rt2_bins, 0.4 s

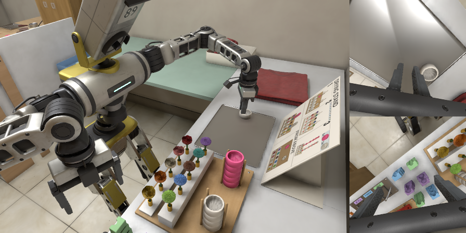R 309 -290 1048, 0 0 -100, 30 95 0, 110. L 394 396 905, 0 0 -100, -54 84 0, 20. Base. Camera 655 -426 1489, -49 63 -60, 81 59 -4

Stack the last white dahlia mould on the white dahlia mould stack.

0 128 128 128 128 128 128 0 111 194 108 128 127 149 208 128 128 128
